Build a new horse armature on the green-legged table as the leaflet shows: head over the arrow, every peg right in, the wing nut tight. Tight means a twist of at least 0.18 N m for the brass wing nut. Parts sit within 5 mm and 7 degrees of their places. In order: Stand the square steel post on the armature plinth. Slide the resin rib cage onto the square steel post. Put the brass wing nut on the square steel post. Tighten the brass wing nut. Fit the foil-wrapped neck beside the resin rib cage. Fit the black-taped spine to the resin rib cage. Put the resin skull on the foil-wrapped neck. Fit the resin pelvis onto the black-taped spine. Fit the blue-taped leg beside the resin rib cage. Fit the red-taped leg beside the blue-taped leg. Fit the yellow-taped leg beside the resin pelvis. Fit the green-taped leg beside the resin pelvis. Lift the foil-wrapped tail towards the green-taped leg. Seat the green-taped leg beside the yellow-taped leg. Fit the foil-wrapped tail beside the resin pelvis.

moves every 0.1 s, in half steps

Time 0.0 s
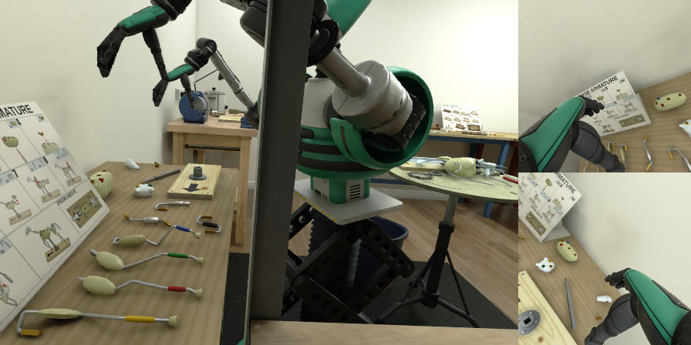C516 R432522532499600500406499465096t515488623i521606624m504606625r487607622l472604602e505532577 L435502431501600500594499535096t515512623i521394624m504394625r487393622l472396602e507478374

hold
hold
R499500493497498500500
R494500484
R490500471494496500500e486496496
R485500460490494498500e479496495
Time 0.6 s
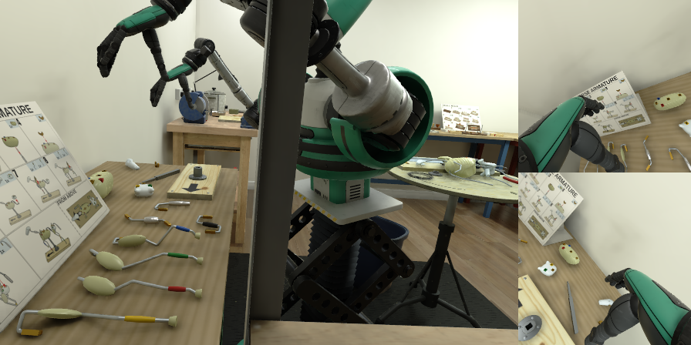C516 R431522528500600497407499463096t515488623i521606624m504606625r487607622l472604602e503531577 L435502432501600500594499535096t515512623i521394624m504394625r487393622l472396602e507478374

R484498450487490498500e476494494
R483500442486490496500e472490493
R482498435485490498500e472488493
R483498430483492496500e472484493
R486498427482492495500e471482491
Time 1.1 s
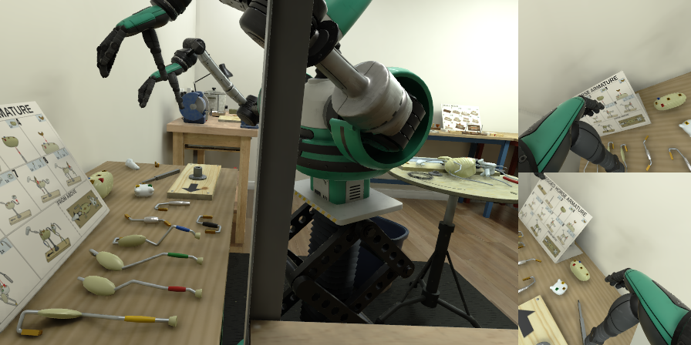C516 R427522512504599485411497455096t515488623i521606624m504606625r487607622l472604602e496528575 L435502431501600500594499535096t515512623i521394624m504394625r487393622l472396602e507479374

R486498427481494493500e474478491
R486498430479496492500e479476495
R488498436481498490500e478472493
R489502443482502489500e481472493
R486500451481506488500e489470497
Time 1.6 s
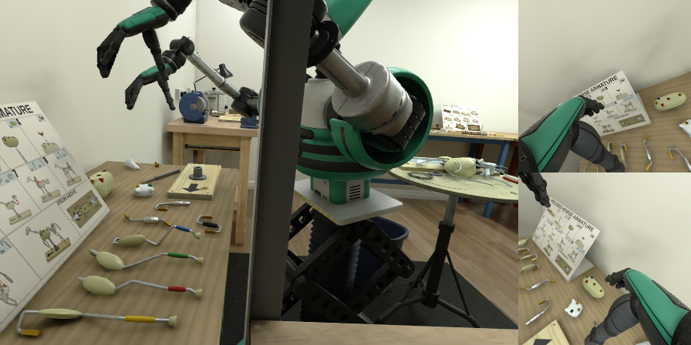C516 R424521495513594470411498454096t515488623i521606624m504606625r487607622l472604602e491520574 L435502431501600500594499535096t515512623i521394624m504394625r487393622l472396602e507479374

R484500461481508488500e493470498
R483502469481510488500e499476501
R481506479481514488500e501478501
R478502490482518486500e505474503 L500496500e501498501
R477504499484520488500
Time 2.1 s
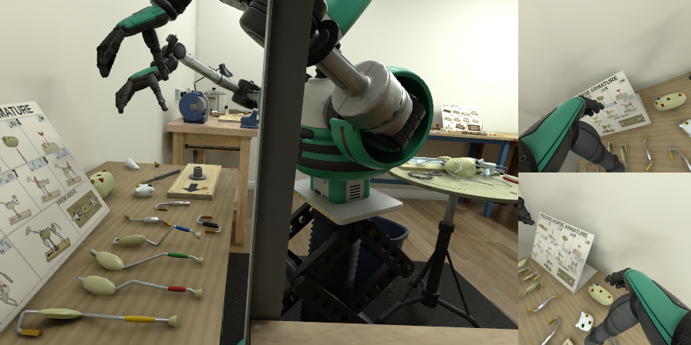C516 R419522489520586454407502464096t515488623i521606624m504606625r487607622l472604602e490513574 L435502431501600500594499535096t515512623i521394624m504394625r487393622l472396602e507478374

R476498506484520491500e511476506
R478504512485518489500e514480506
R479502516485518492500e514484506
R482502516486518494500e517486507
R485500516489516494500
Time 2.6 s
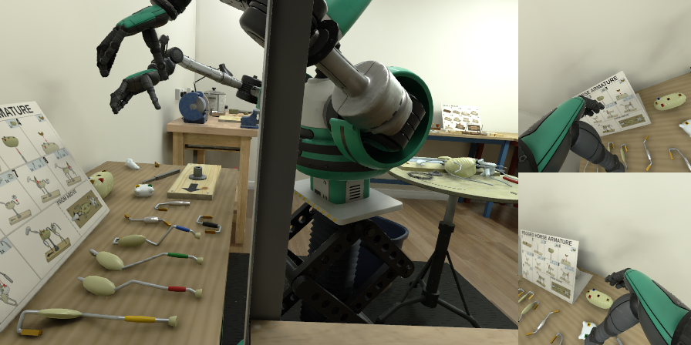C516 R414522491517578440402506479096t515488623i521606624m504606625r487607622l472604602e494508575 L435502431501600500594499535096t515512623i521394624m504394625r487393622l472396602e507478374

R488502513492512494500
R491500511495508497500
R495500507496504498500
hold
hold
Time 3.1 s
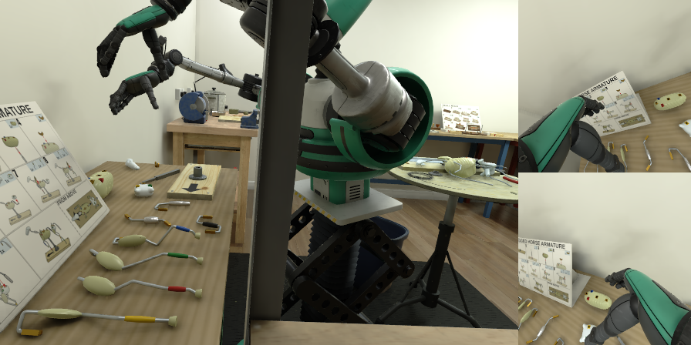C516 R412522493516575436402507484096t515488623i521606624m504606625r487607622l472604602e496506576 L435502431501600500594499535096t515512623i521394624m504394625r487393622l472396602e507478374

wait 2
Ri501500500r500492501l500499501
Ri502500500m501500500r500462496l502480507
Rm502500500r502437471l505448499
Ri502500500m502500500r502445450l507437472
Rr502471450l505456452
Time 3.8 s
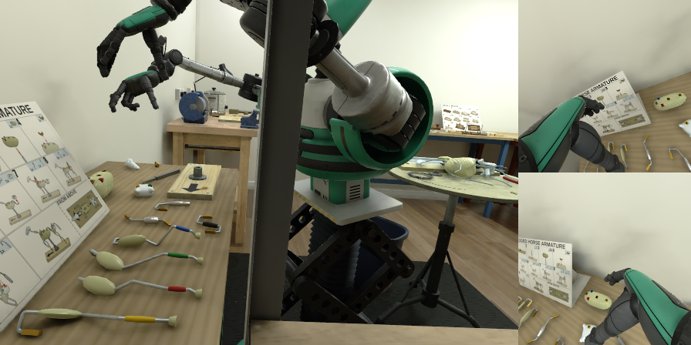C516 R412522493516575436402507484096t515488623i523605624m506606625r489541585l478544591e496506576 L435502431501600500594499535096t515512623i521394624m504394625r487393622l472396602e507478374

Rr501494474l502485459
Rl500500480
Rr501500498
R500494500l501500498e500500500 L503494500e494506500
R503478500r500500498e500488500 L504478502e484516503
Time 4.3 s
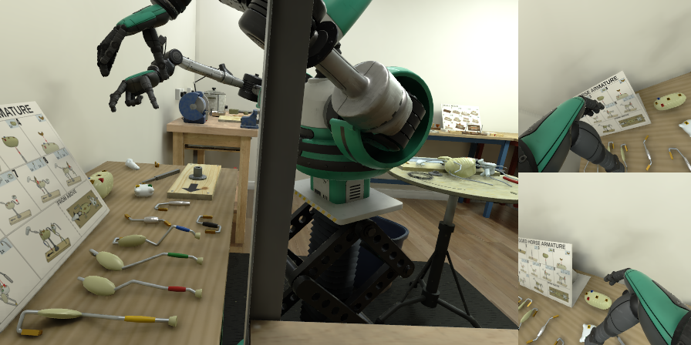C516 R412521493516575436402507484096t515488623i524605624m506606625r490540568l479539560e496506576 L435501432501600500594499535096t515512623i521394624m504394625r487393622l472396602e506479374

R503458500r500500498e501474501 L504458502499500501500e480516510
R503448500e497468500 L503446500e481508517
R503444500e493470498 L501444499e485500522
R500448500e495472497 L499450499e487496522
R499458499e496472498 L497460500e489498521
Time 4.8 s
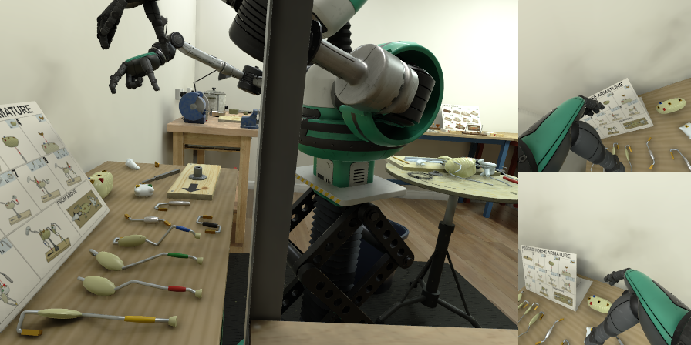C516 R413508493516575436402507484096t515488623i524605624m506606625r490540567l479539560e495499575 L435487432500600500594500535096t515512623i521394624m504394625r487393622l472396602e502480378

R496472498e499468499 L496472498501500499500e490504519
Re499482499 L496488498e489520518
L497500497e492520509
Le496514504
R499496499
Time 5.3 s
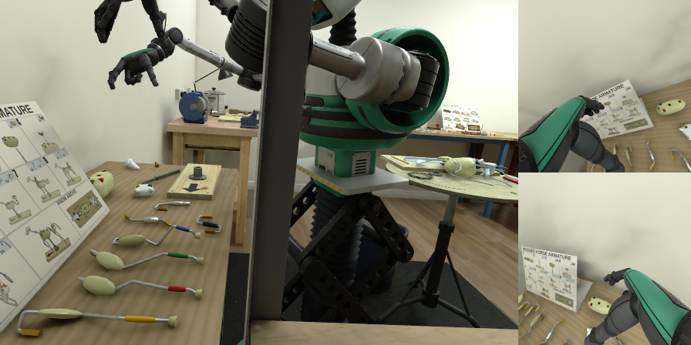C516 R412506493516575436402508484096t515488623i524605624m506606625r490540567l479539560e494495575 L434485431501600500594499535096t515512623i521394624m504394625r487393622l472396602e500483382

hold
hold
B499499498
B495494491
B490487481
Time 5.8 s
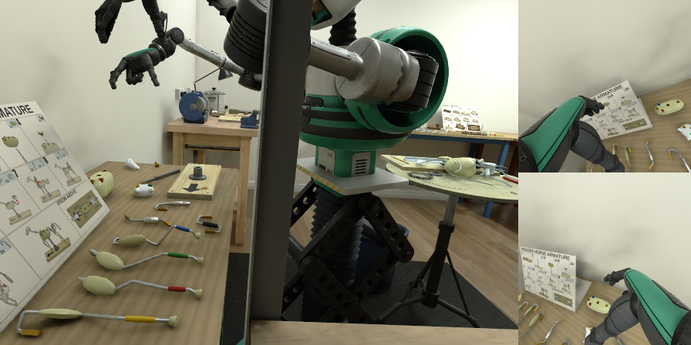C516 R413506496515575436401508485096t515488623i524605624m506606625r490540567l479539560e496496577 L434486434501600501594499533096t515512623i521394624m504394625r487393622l472396602e500483383

B484479470
L505496514 B480474461
B475469454
B473466449
B471464446
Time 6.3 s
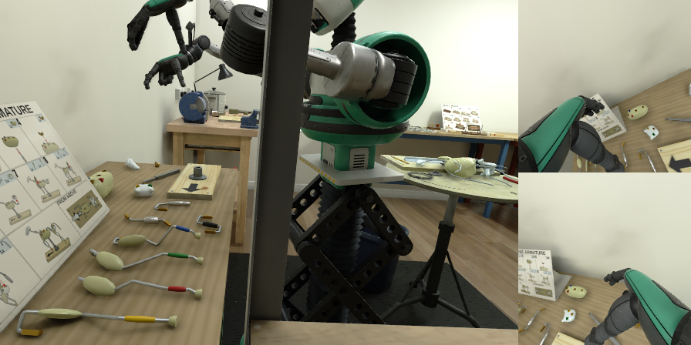C516 R426506536505575434400507500096t515488623i524605624m506606625r490540567l479539560e518496600 L438485472501600500598499519096t515512623i521394624m504394625r487393622l472396602e495483408

B472465446
B473466449
B476470455
B479474462
B485480472
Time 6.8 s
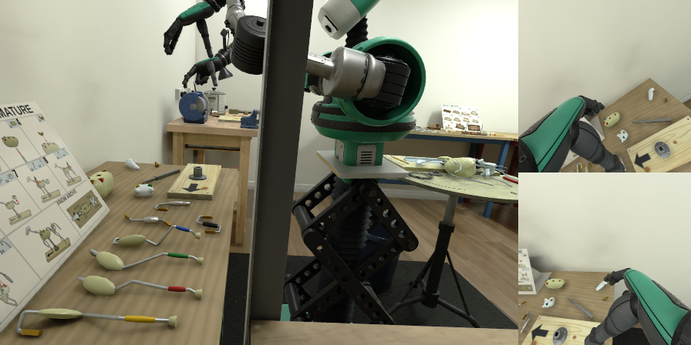C516 R448504571494575435401506516096t515488623i524605624m506606625r490540567l479539560e548496623 L450484506500600500600500503096t515512623i521394624m504394625r487393622l472396602e494482439

B492488483
hold
hold
hold
hold
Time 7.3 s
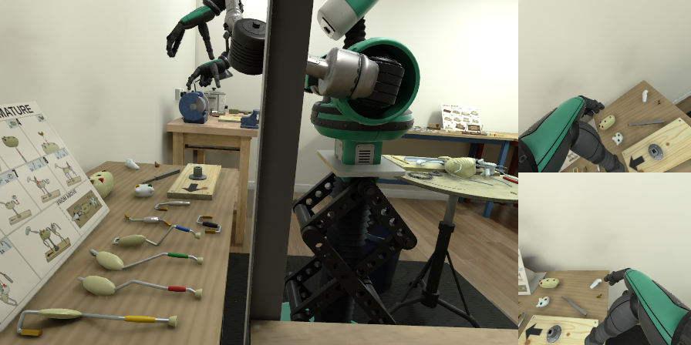C516 R449505577494575434402507518096t515488623i524605624m506606625r490540567l479539560e554496627 L450485511501600500600499501096t515512623i521394624m504394625r487393622l472396602e494482446

hold
hold
hold
hold
hold
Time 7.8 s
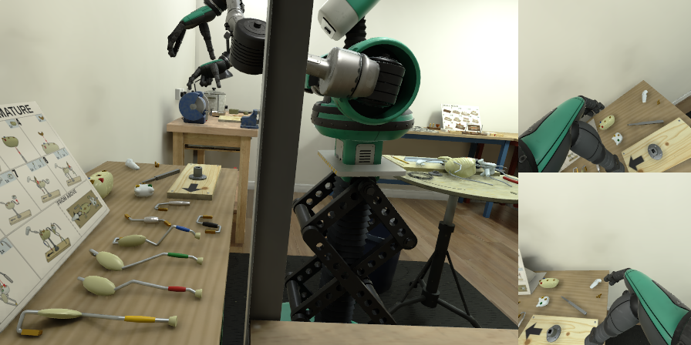C516 R449505578494575434402507518096t515488623i524605624m506606625r490540567l479539560e554496627 L450485512501600500600499501096t515512623i521394624m504394625r487393622l472396602e494482446

hold
R496512496503500500500t500502500i500496501m500498500 L496498496503502500500
R489524488506502497500t500507501i500490501m500493500 L489494485507506502500e502502448
R480542469510504496500t500511501i500486501m500488500 L482488465515510502500e504500421
R474556453516504497500t500514501i500488500m500488500 L477482448520514504500e511500399
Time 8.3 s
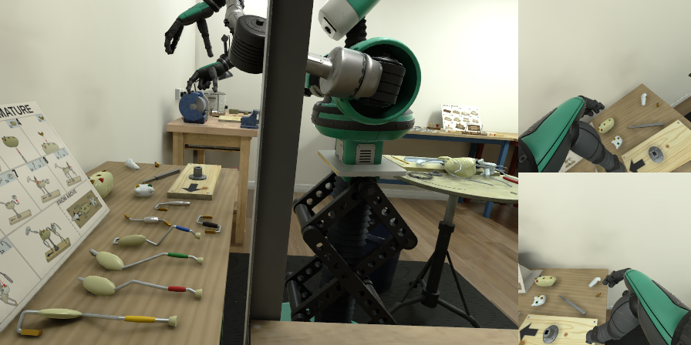C516 R447511573493578438402508520084t515496624i524593626m506597625r490540567l479539560e550500626 L448483507499600507600501496096t515512623i521394624m504394625r487393622l472396602e494482439

R472570439521504497500t500512500i500489500m500488500 L477478435522516504500e516508395
R470574436524506497500t500511500i500489500m500488500 L480478435522516507500
R468576434526508496500t500512500i500488500m500488500 L484482450517512507500
R468580434524508494500t500514500i500489500m500488500 L490490468511506503500
R468580434524506494500t500512500i500488500m500488500 L492494488505502503500
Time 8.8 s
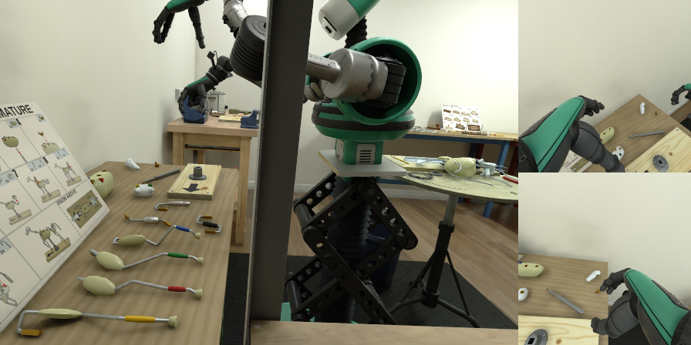C516 R440529557494590456404507527047t515516624i524576626m506579625r490540567l479539560e535513619 L445478494496597522599507487096t515512623i521394624m504394625r487393622l472396602e497485422

R468580434524506494500t500510500i500495500m500489500 L493500498
R468580434524506497500t500502500i500495500m500495500
R470580433524508497500t500502500m500496500
R470580433526508496500t500499500m500499500
R467580433526506496500t500507499i499496499m500496499r500501498l500500499
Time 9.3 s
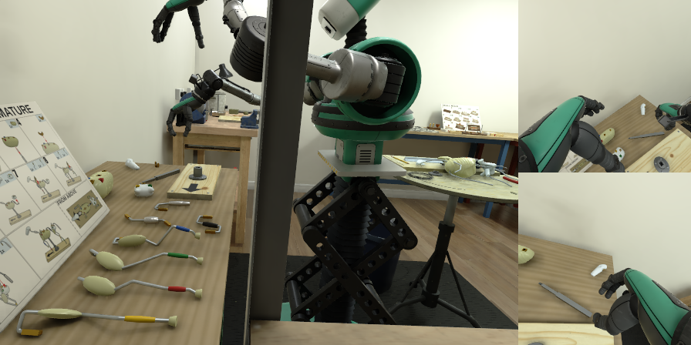C516 R432549541496597477406504534034t515521624i524570626m506570625r490540567l479539560e519524605 L445478494495597522599508487096t515512623i521394624m504394625r487393622l472396602e497486421

R468580434526506496500t500502500i500500499m500499500r500501499l500501500
R470580436524506497500t500505499i500498499m500497499e444520416
R472574439523506496500t500499500i500502500m500501500l500500501e449514416
R475568448520506495500e458512420
R478550461514504498500
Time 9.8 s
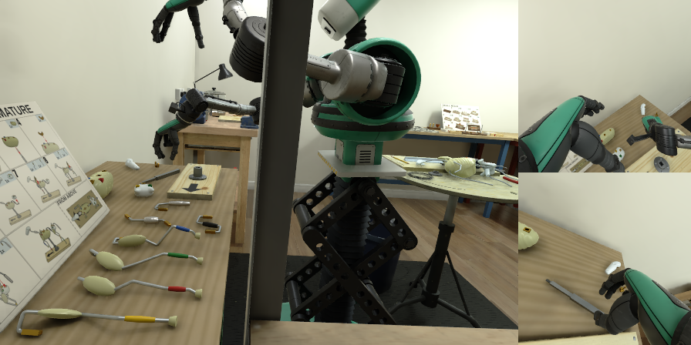C516 R425567526499600496408501540030t515524624i523569625m506569625r490541566l479539560e506529585 L444478494495597522599508487096t515512623i521394624m504394625r487393622l472396602e497486421

R486536475510502499500
R493518490
hold
R497504503
hold
hold
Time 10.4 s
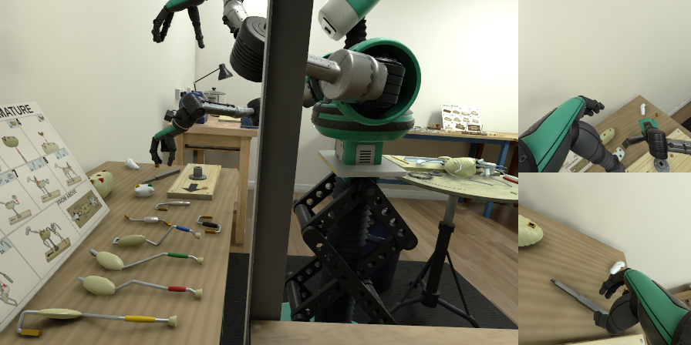C516 R424570524499600499409499540031t515524624i523570625m506570625r490541566l479539560e504530580 L445478494495597522599508487096t515512623i521394624m504394625r487393622l472396602e497486421

hold
hold
R497506505 L494502505
L493504507
hold
R497504503
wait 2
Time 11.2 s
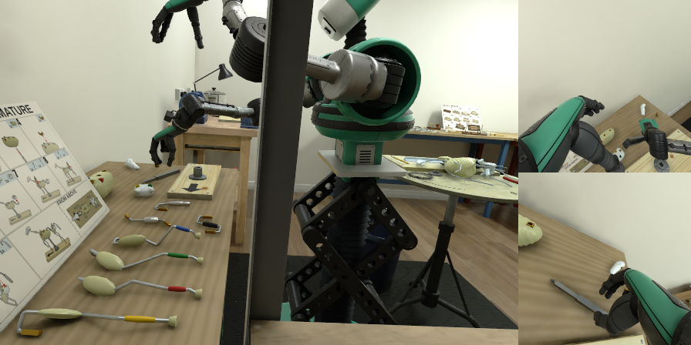C516 R423570525499600499408499540031t515524624i523570625m506570625r490541566l479539560e504530580 L444478495495597522599508487096t515512623i521394624m504394625r487393622l472396602e497486422

R497510503500502500500
R497518503
R497528503
R497536503
R497538503501502501500
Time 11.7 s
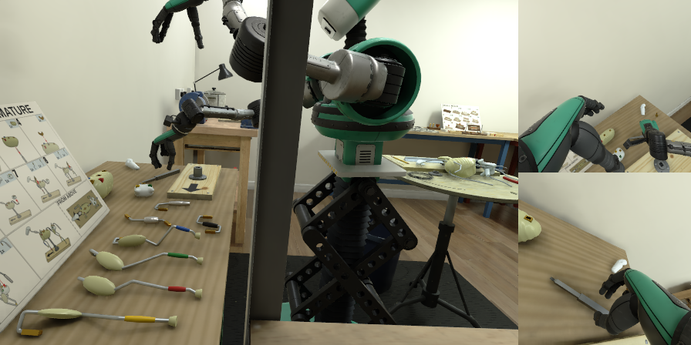C516 R423574525499600499409499541031t515524624i523570625m506570625r490541566l479539560e505531579 L444478495495597522599508487096t515512623i521394624m504394625r487393622l472396602e497486422

R497534503
R499526501
R499522501
R499516501
R497512503
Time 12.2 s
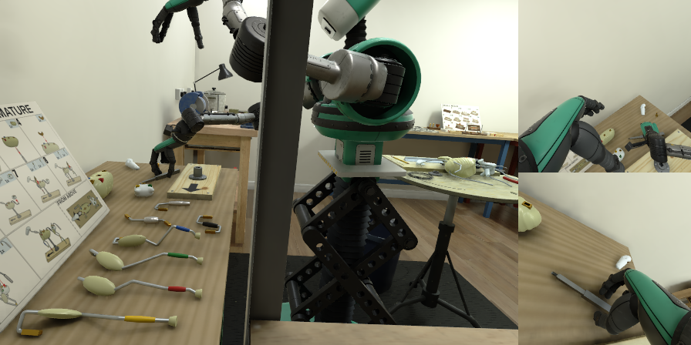C516 R423580525498600500409498542031t515524624i523570625m506570625r490541566l479539560e506534578 L444478495495597522599508487096t515512623i521394624m504394625r487393622l472396602e497486422

hold
hold
Rt500502500i500499500m500498500
Rt500504500i500497500m500496500
hold
Rt500504500i500497500m500496500
